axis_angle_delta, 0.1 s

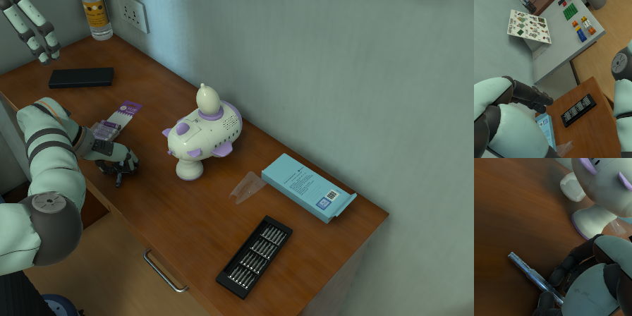R 465 86 -3, 3 6 -100, 93 -36 0, 3, tips 15 28 91, 15 51 92, 6 37 62. L 390 -16 388, 0 0 -100, -61 79 0, 81, tips 13 10 103, 18 -89 104, 3 -89 105. Base. Camera 449 -553 678, 28 62 -73, 91 -42 -1

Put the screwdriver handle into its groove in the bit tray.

right position: 0.0 0.0 0.0; gripper: 0.0; thumb: 0.0 0.1 0.0; index: 0.0 -0.5 0.0; middle: 0.0 0.0 0.0
left position: 0.0 0.0 0.0; rotation: 1.00 -0.06 0.00 0.1
base: 0.0 0.0 0.0
